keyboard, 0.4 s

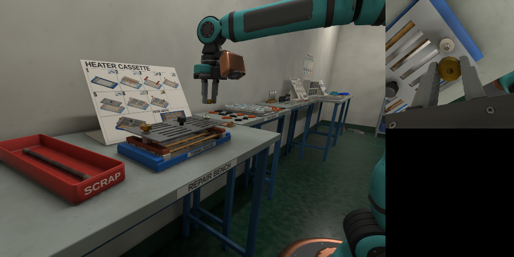R 62 74 699, 1 100 0, 90 -1 44, 27. Camera 217, 1 25 97, 100 -3 0

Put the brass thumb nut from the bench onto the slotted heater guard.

> w1 q1 x27
